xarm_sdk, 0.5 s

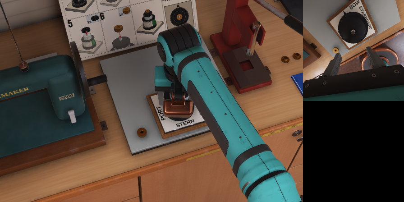R 671 151 157, 0 0 -100, -19 -98 0, 67. Camera -4 323 1222, 54 -8 -84, -17 -99 -1
arm.set_servo_cartesian([671.5, 150.9, 156.7, 179.9, 0.0, -11.1])
arm.set_gripper_position(515)

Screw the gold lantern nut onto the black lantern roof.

arm.set_servo_cartesian([658.8, 237.5, 90.1, 180.1, -0.1, -9.5])
arm.set_gripper_position(363)
